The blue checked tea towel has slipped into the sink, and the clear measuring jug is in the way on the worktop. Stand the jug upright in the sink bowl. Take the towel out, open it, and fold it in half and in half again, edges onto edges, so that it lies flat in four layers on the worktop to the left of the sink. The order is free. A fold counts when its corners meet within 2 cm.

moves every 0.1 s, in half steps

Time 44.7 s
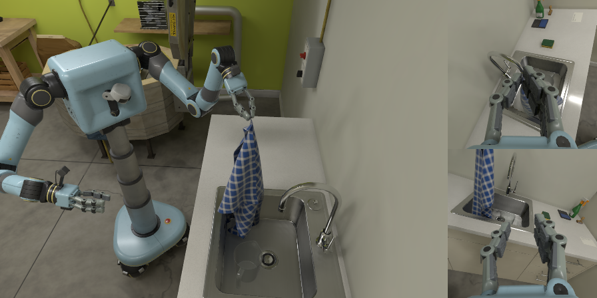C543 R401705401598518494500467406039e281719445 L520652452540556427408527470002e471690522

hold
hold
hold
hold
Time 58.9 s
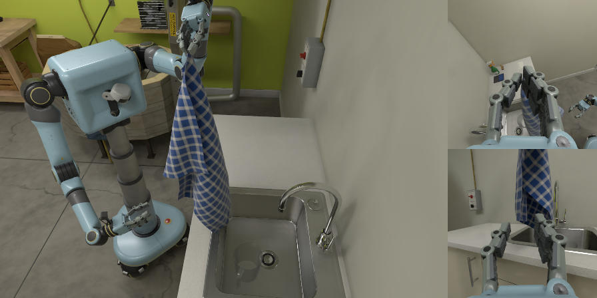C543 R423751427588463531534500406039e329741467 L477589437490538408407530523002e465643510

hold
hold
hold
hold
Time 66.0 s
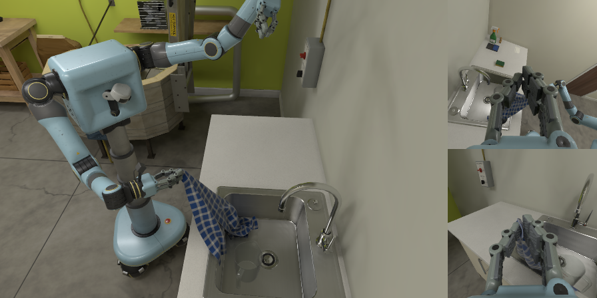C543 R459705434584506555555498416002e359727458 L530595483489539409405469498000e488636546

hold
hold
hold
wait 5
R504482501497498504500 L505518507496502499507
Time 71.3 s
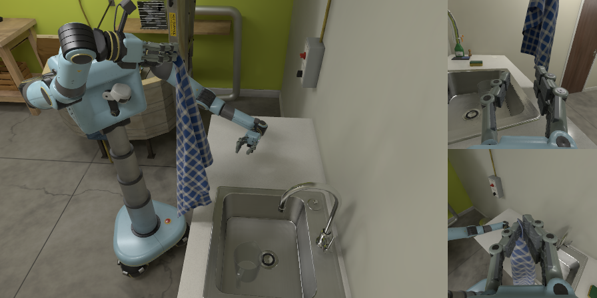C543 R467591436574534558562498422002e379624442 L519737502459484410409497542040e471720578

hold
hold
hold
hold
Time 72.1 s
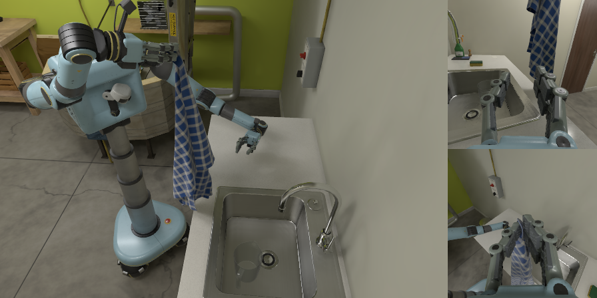C543 R467591436574534558562498422002e379624442 L519737502459484410409497542040e471720578

hold
hold
hold
hold
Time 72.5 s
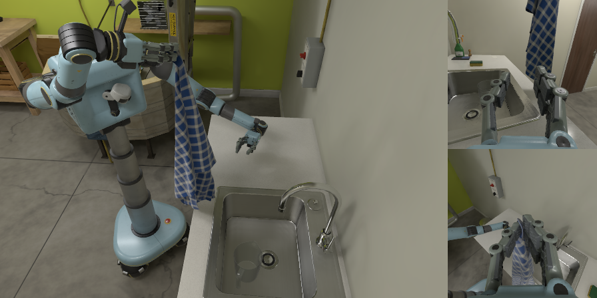C543 R467591436574534558562498422002e379624442 L519737502459484410409497542040e471720578

hold
hold
hold
hold
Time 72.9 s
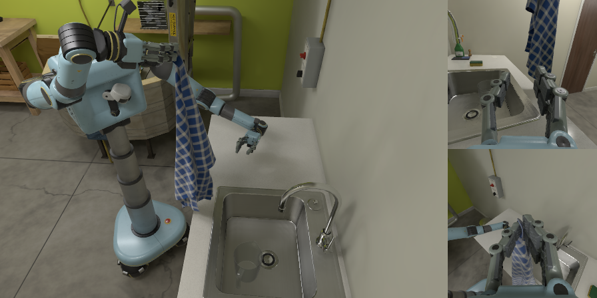C543 R467591436574534558562498422002e379624442 L519737502459484410409497542040e471720578

hold
hold
hold
hold
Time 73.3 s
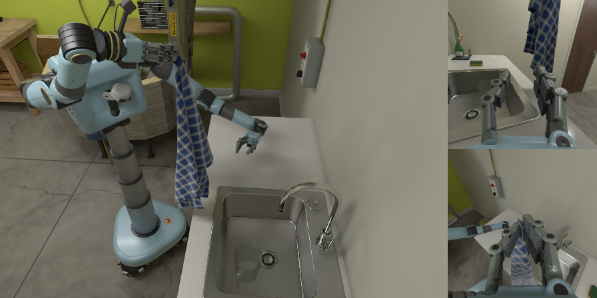C543 R467591436574534558562498422002e379624442 L519737502459484410409497542040e471720578

hold
hold
hold
hold
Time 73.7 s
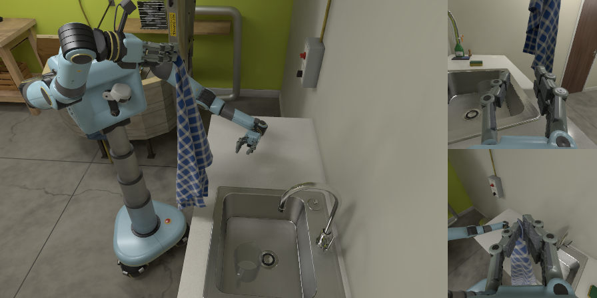C543 R467591436574534558562498422002e379624442 L519737502459484410409497542040e471720578

hold
hold
hold
hold
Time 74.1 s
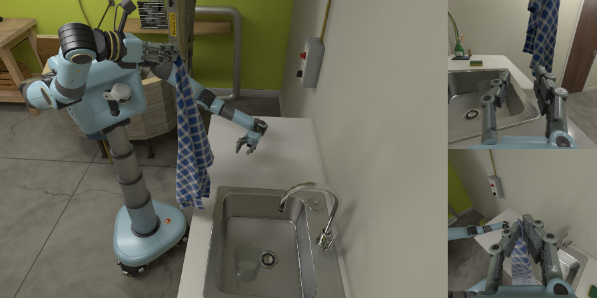C543 R467591436574534558562498422002e379624442 L519737502459484410409497542040e471720578

hold
hold
hold
hold
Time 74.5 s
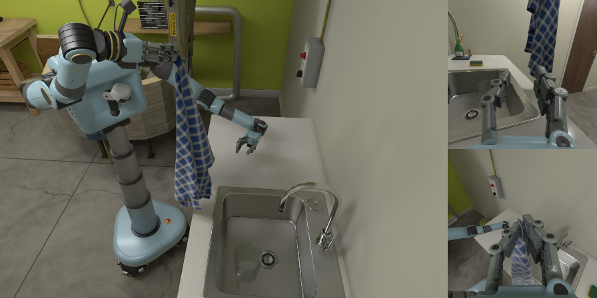C543 R467591436574534558562498422002e379624442 L519737502459484410409497542040e471720578

hold
hold
hold
R491498507500496500500 L495500495500502500500
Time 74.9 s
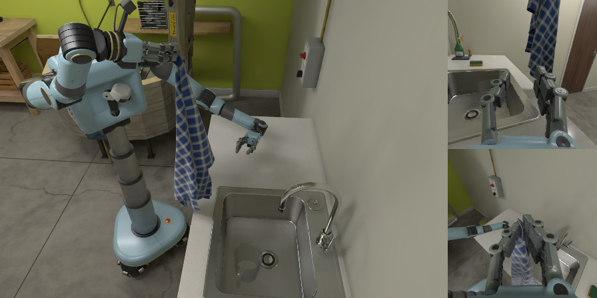C543 R467591437574534558562498422002e379624442 L519737502459484410409497542040e471720578

R484498514500490498500 L488500488500506500500
R482498516500488498500 L484498484498508500500
R482500516502488498500 L483498481498510500500
R482500516502488498500 L481498481498510500500
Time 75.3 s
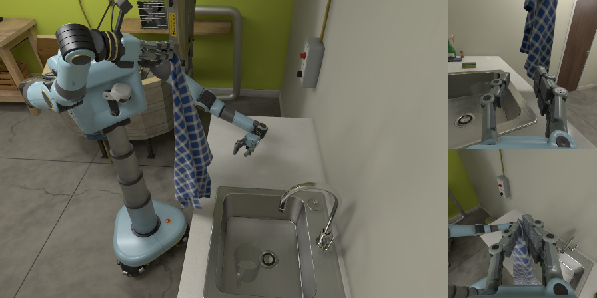C543 R463591440570532564568497427002e379627441 L516737499454483413412497547040e472720574

R484498516501486496500 L481498479500510500500
R483498518501486496500 L479500477500512500500
R481498517503488496500 L475500474498512500500
R482498516503488496500 L474498472498512500500
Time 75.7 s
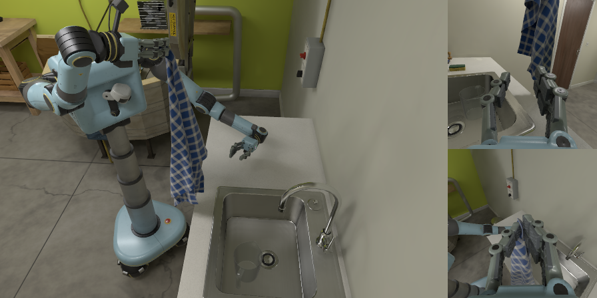C543 R460591443564529571575496434002e379629440 L511738493447482417416498555040e472719568

R482500516501486496500 L474498472500512500500
R483498518501486496500 L473498474500512500500
R483498518503488496500 L474498472500512500500
R483498518503488496500 L472500472500512498500
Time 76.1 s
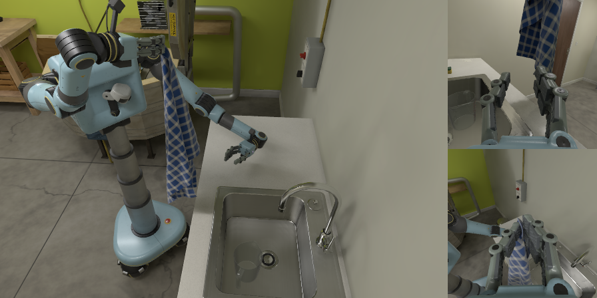C543 R456591447558527577580494441002e380631440 L506737487439482423422498562040e472717561

R482500516501488496500 L472498470500512498500
R482498516500488498500 L470498469500512500500
R481498517501488496500 L472498472500510500500
R481498517501488496500 L472500472500510498500
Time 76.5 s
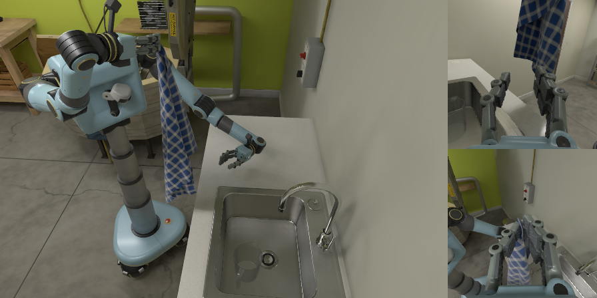C543 R453591450552525582585492448002e381633439 L500738481433482428427498568040e472716554

R484498516503488496500 L474498472500510498500
R484498516503488496500 L475498474502510498500
R484500516503488496500 L477500476502508498500
R481498517501488496500 L477500476502508498500
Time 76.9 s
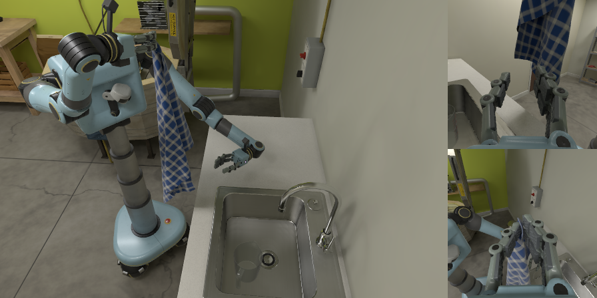C543 R449591453546522586589491455002e381635439 L494738475428484432432498573040e471714548

R481498517501488496500 L479498479502508498500
R484498516503488496500 L481498481502506498500
R484500516503488496500 L481500481500506498500
R483498518501488496500 L484500484501506496500
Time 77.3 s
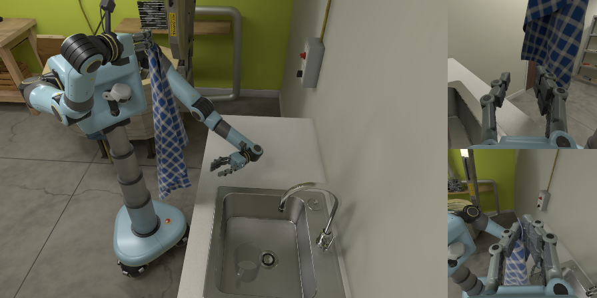C543 R446590457539520590592488463002e382637439 L490738470425485436435498576040e471712543

R484498516501490496500 L488498486503504496500
R488498510502492498500
L496498499
hold
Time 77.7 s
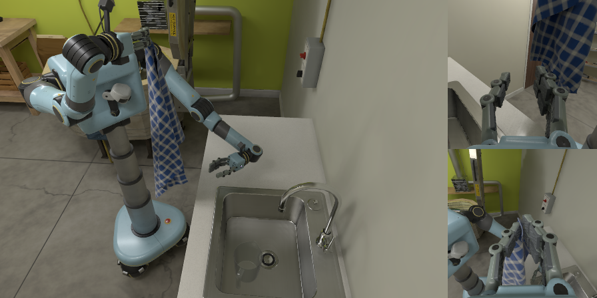C543 R444590458535519592594488467002e383638439 L489738469424487437436498577040e470712543

hold
hold
hold
hold
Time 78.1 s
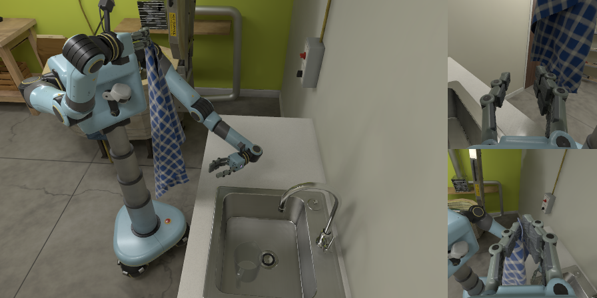C543 R444590458535519592594488467002e383638440 L489738469424487437436498577040e470713543

hold
hold
hold
hold
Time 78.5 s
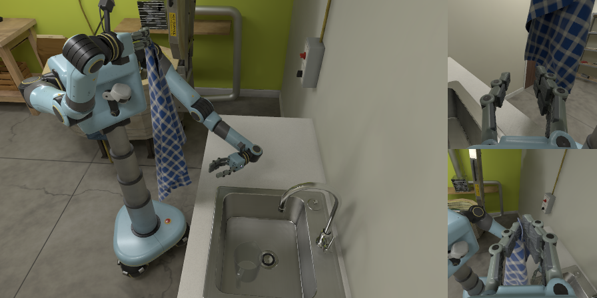C543 R444590458535519592594488467002e383638440 L489738469424487437436498577040e470713543

hold
hold
hold
hold
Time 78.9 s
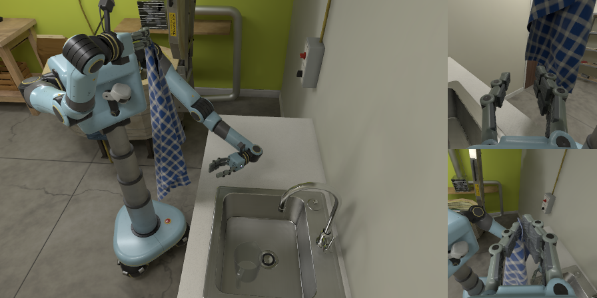C543 R444590458535519592594488467002e383638440 L489738469424487437436498577040e470713543

hold
hold
hold
hold
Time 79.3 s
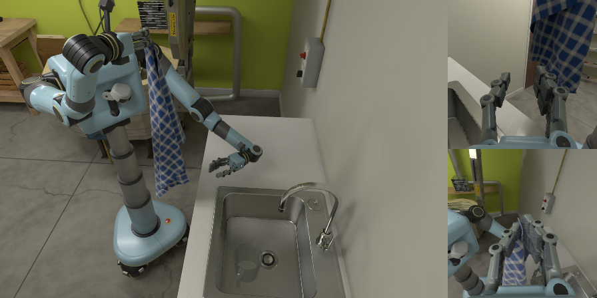C543 R444590458535519592594488467002e383638440 L489738469424487437436498577040e470713543

hold
hold
hold
hold
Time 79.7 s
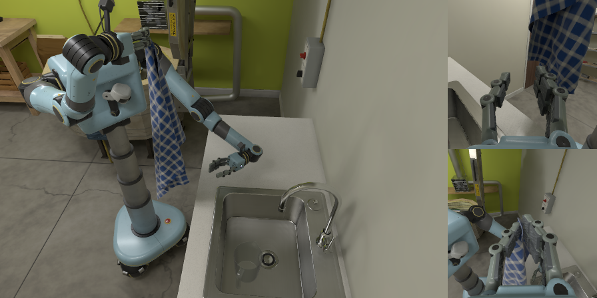C543 R444590458535519592594488467002e383638440 L489738469424487437436498577040e470713543

hold
hold
hold
hold
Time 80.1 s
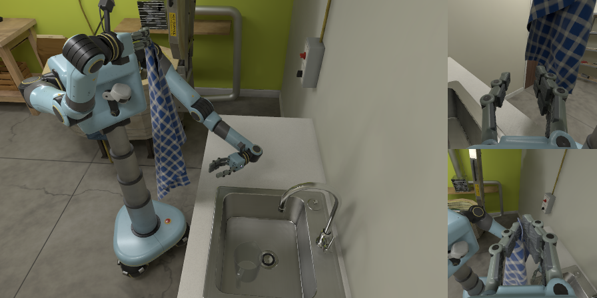C543 R444590458535519592594488467002e383638440 L489738469424487437436498577040e470713543

hold
L487496492498502502500
L475494480497504504497
L464494472495504503500
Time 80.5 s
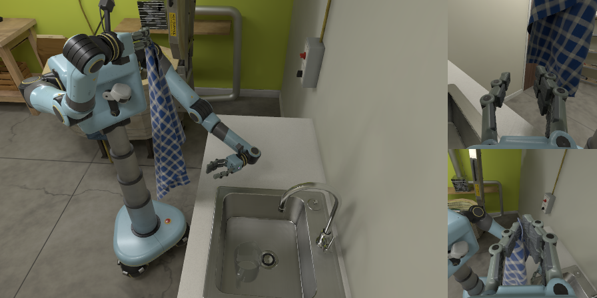C543 R444590458535519592594488467002e383638440 L486737466423485438438498578038e469713541

L458492470493506503500
L452492469493506505500
L448492466495506505500
L446492466495508505500
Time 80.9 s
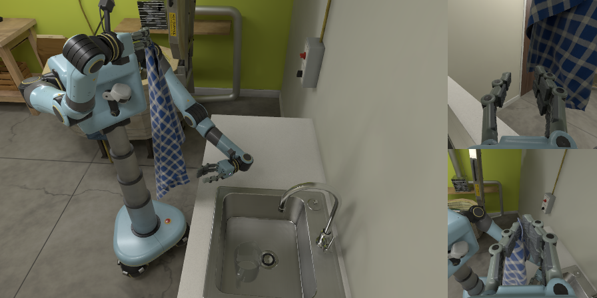C543 R444590458535519592594488467002e383638440 L475735459420480443442500581037e463717538

L446490466493508505500
L448490468493506505500
L451492473495504505500
L459494478495504505500
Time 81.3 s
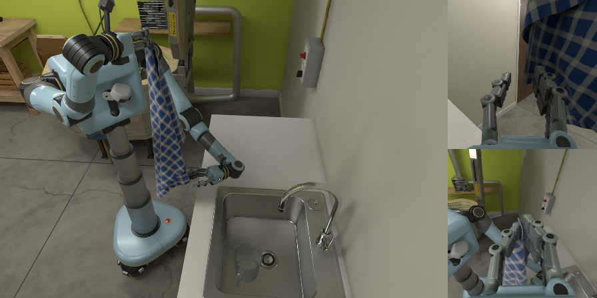C543 R444590458535519592594488467002e383638440 L464734452419474448446501584037e457719533

L468496483495504505500
L483496491
hold
hold
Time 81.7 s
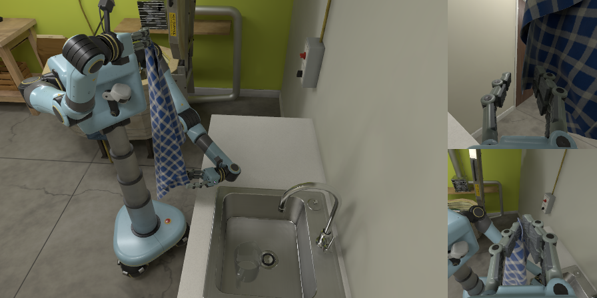C543 R444590458535519592594488467002e383638440 L461733450419472449447501585037e455719531

hold
hold
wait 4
L500500502500500500481
L500502502500500500463
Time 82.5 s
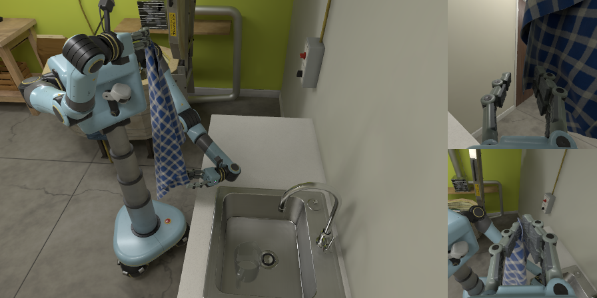C543 R444590458535519592594488467002e383638440 L461734450419472449447501585036e455719531

L502502502
L502502502
hold
hold
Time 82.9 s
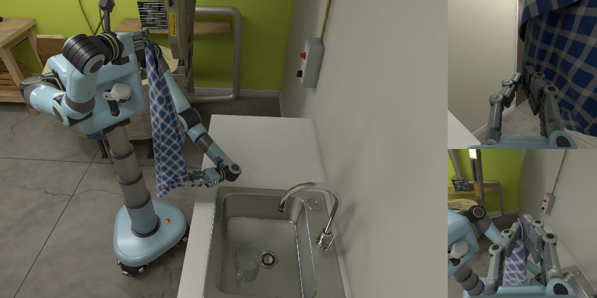C543 R444590458535519592594488467002e383638440 L461734451419472449447501585002e455718531

hold
hold
hold
hold
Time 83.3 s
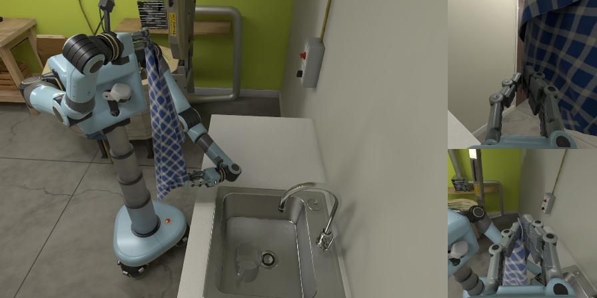C543 R444590458535519592594488467002e383638440 L461734451419472449447501585002e455719531

L498498500
hold
hold
L498500502
hold
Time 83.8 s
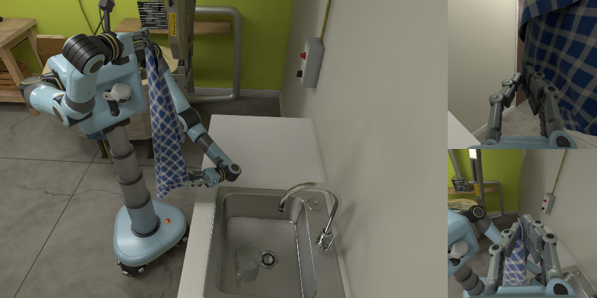C543 R444590458535519592594488467002e383638440 L461734451419472449447501585002e455719531

hold
hold
hold
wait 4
R500500500500504500500 L513486510500498498500
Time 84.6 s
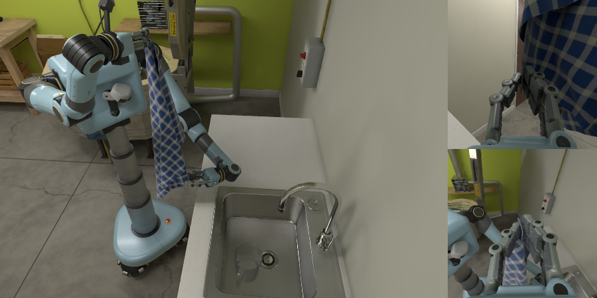C543 R444590458535519592594488467002e383638440 L461734451419472449447501585002e455719531

R502500498500508500500 L525470522503496496500
R505498497500508500500 L532464529503496494500
R507498497500508502500 L536460531503496492500
R507498493499508504500 L540458532505494493500
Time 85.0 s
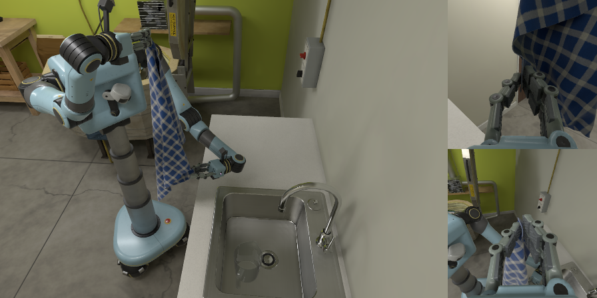C543 R445590457540519590592489461002e383640439 L468727456419477446444502583002e456724539

R507498491497508504500 L542456534505492493500
R507498493497508504500 L545452539507492491500
R509498493497508504500 L548448543510490489500
R512498490495508503500 L552446546510488489500
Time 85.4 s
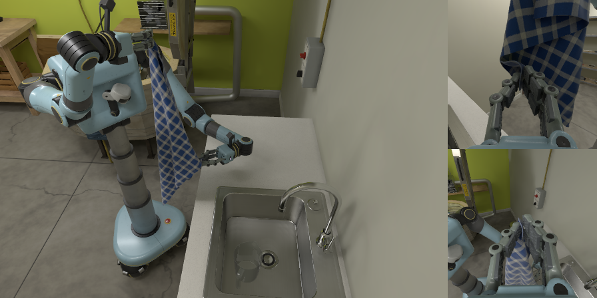C543 R447590455545522587589491456002e382638439 L477717464421487439439501579002e461725550

R512498490495508505500 L556446546510488489500
R514498488495510505500 L560444547512488490500
R516500486495510505500 L562442549512486488500
R516498486495508505500 L563442552514486488500
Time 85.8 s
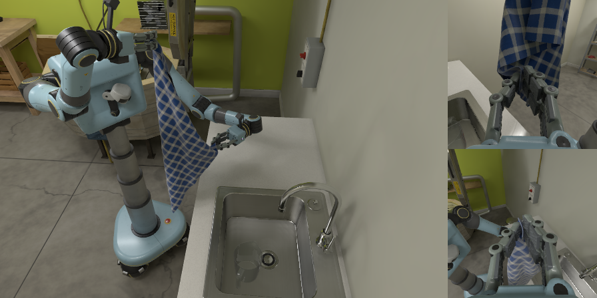C543 R451590452549527583587493451002e381633440 L490705475427500431431500573002e470721562

R516500486495508505500 L565442554514486488500
R516504484495510505500 L569440554514484488500
R519512481495510505500 L571440555514482488500
R521520479495510505500 L571440557514482490500
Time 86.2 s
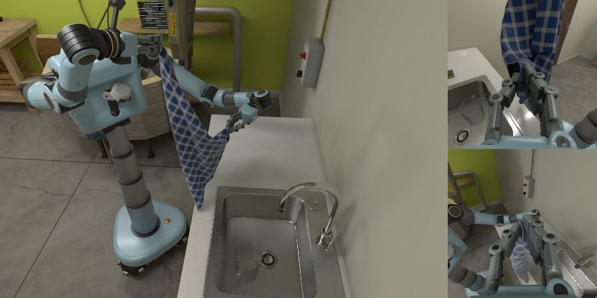C543 R455592449553532579584494446002e380627441 L505692487437514424423499564002e479710573

R523528479495510505500 L573442557514482490500
R524536477493510505500 L575442557514480490500
R526542475493510507500 L575444555512480490500
R526544475495510507500 L573446555511480492500
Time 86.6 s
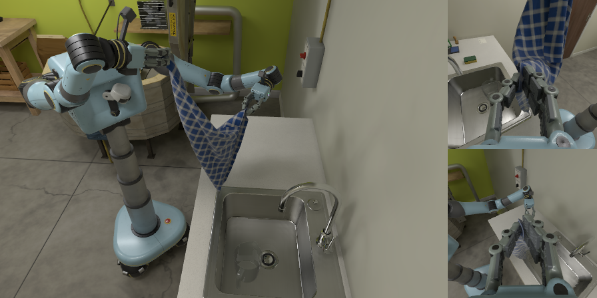C543 R460600444557538573580496440002e380627442 L521679499450527418415499552002e487698581

R525548477495508505500 L573448557511478494500
R528550476493508505500 L570452559509478493500
R528552476493510505500 L570456559507478493500
R525550477493510505500 L566458558507478495500
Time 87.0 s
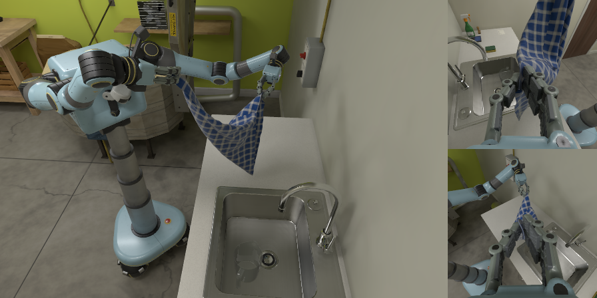C543 R467611438559543568576496435002e381630441 L537669512465535413407501538002e491686586

R527554478493508505500 L562462558507478495500
R527558478493508503500 L558466559507480495500
R527562480493508503500 L556470563505480497500
R527566480495508503500 L552472562505480497500
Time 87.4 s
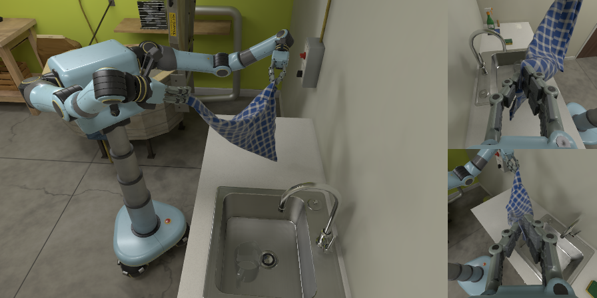C543 R473624434562548562573495431002e383636441 L550661526480539410403502523002e493677589

R527566480495506503500 L546474559505482497500
R527566482493506503500 L542476557505482497500
R525566483493508503500 L539480554505484497500
R523564483493508503500 L535482552503484496500
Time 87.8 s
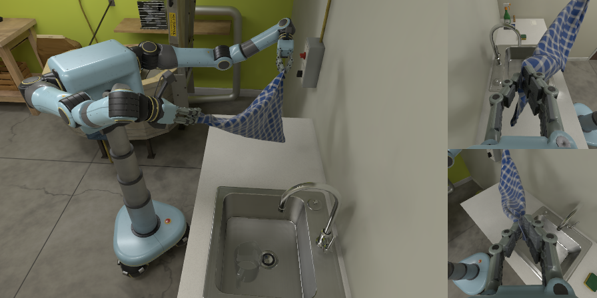C543 R479639430564552557569494428002e386643441 L560656539492542410401503510002e494669591

R521560483495506503500 L532484547503484496500
R520554487496506501500 L528486544502486498500
R516546488496506501500 L525488540502488498500
R509526491496504501500 L515492522502492498500
